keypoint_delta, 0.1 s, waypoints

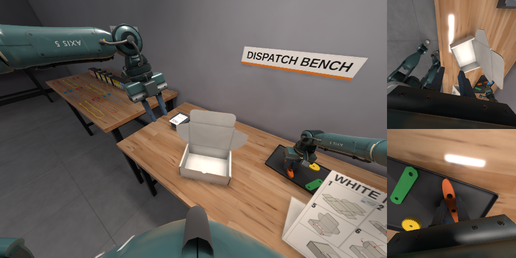R 490 575 378, 1 100 -1, -96 2 27, 22. L -117 243 362, 22 97 -7, 75 -13 65, 33. Base. Head 1 40. Camera 1385, 0 64 76, 100 0 0

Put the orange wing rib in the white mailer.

R487460496494499498505499502 L499500500 B500500500 E500500
